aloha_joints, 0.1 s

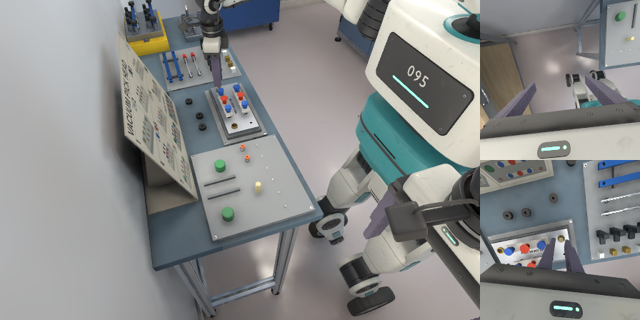R joints 105 80 -107 94 -88 87 -147, 417 -494 64, 0 0 -100, -34 -94 0, 24. L joints 143 61 -115 119 -58 99 -125, 340 275 249, 0 0 -100, 0 -100 0, 128. Torso joints 360. Base. Camera 568 323 653, -16 -60 -78, -95 30 -4
[2.503, 1.071, -1.998, 2.071, -1.009, 1.732, -2.190, 1.00, 1.826, 1.404, -1.863, 1.644, -1.532, 1.525, -2.557, 0.19, 0.360, 0.000, 0.000, 0.000]

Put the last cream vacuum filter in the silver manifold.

[2.502, 1.072, -1.999, 2.072, -1.010, 1.731, -2.190, 1.00, 1.924, 1.375, -1.894, 1.704, -1.501, 1.585, -2.472, 0.19, 0.360, 0.000, 0.000, 0.000]
